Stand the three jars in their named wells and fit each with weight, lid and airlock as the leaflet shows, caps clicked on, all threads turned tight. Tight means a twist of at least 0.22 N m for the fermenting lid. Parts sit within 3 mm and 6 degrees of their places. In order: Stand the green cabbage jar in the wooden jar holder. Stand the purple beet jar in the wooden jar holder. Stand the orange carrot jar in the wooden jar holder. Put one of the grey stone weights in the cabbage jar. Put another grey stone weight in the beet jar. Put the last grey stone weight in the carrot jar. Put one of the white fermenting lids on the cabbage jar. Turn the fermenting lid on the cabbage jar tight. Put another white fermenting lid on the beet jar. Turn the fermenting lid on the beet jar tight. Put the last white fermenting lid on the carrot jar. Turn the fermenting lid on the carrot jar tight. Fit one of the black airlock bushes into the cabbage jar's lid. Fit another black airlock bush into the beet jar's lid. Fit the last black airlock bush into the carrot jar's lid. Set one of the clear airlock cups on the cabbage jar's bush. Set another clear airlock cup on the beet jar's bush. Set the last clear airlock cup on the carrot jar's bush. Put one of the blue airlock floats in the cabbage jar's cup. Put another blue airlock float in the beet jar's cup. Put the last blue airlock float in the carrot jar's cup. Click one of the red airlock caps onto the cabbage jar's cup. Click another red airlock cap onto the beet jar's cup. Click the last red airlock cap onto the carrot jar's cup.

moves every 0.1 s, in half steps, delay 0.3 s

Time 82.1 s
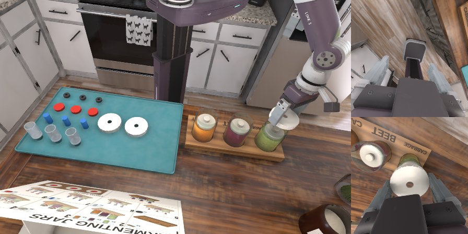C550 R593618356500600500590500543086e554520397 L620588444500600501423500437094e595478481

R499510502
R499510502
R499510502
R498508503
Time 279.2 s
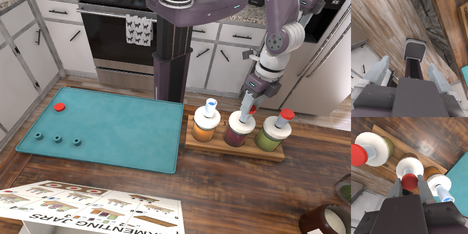C550 R564613359500600499417500445039e538503399 L620588443499600501423500437094e596478481

hold
R499498502500500500514
R498498503
R498498503502498501500
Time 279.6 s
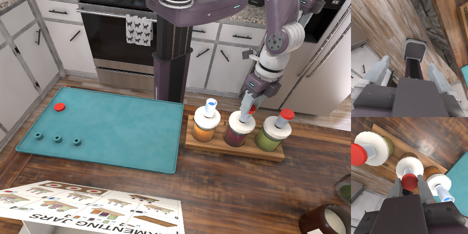C550 R563613359500600499417500445039e538503399 L620588444500600501423500437094e595478481

R499494504
R501490503500500500500
R496482502
R491474503500502500506
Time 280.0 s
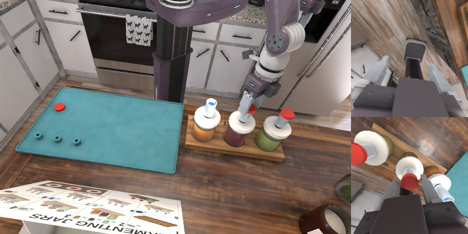C550 R563613359500600500417500444053e538503399 L620588443500600501423500437094e595478481

R480470506500506500500
R466472509500510500500
R446478510500514500500
R427484512500520500500
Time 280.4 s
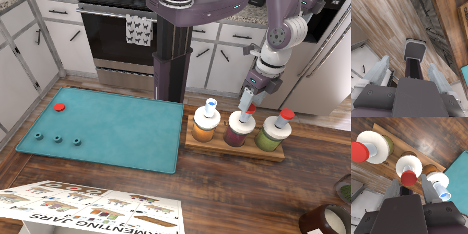C550 R562609360500600500416500445059e537501400 L620588444500600501423500437094e595478481

R408492517500526500500
R393496521500530500500
R382500523502532501500
R375500524502534501500
